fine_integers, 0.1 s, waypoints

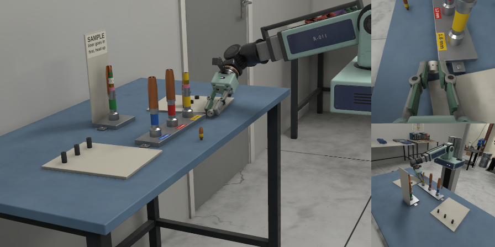R 551 94 867, 5 83 -56, 100 -6 0, 19. Camera -205 1782 1388, 43 -85 -29, -90 -44 -5
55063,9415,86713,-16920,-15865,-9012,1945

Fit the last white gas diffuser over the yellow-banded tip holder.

55008,9473,90700,-16787,-17065,-7995,1060
